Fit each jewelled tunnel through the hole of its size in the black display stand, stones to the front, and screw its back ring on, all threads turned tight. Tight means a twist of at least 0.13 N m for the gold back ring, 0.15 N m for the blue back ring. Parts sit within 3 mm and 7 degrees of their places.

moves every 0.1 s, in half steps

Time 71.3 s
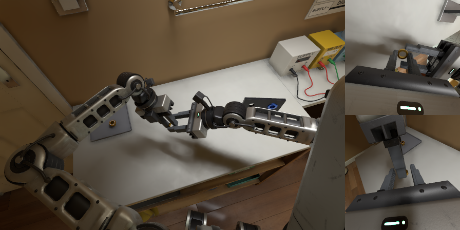C557 R493645334416550521524500597041e605611292 L495647333548587488584450479027e423601284

hold
R498502500
hold
L500500498498500500513
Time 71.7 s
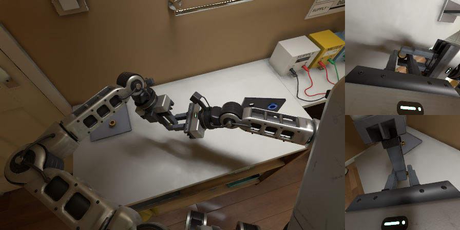C557 R492646334416550520523500597027e603612293 L495647333548587489584451479027e423601284

hold
hold
hold
L498498502
R510494498500500498500 L493488503
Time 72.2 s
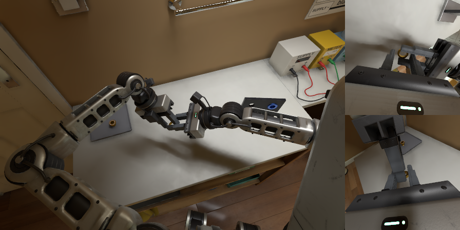C557 R492646335416550520523500597027e603612293 L495647333548587488584450480040e423601284

R527486498501500496500 L485478504502500500500
R556476502496504489500 L460476510503500505500
R583470510487512480500 L433482518502500512500
R613470531474526470500 L407502525503500521500
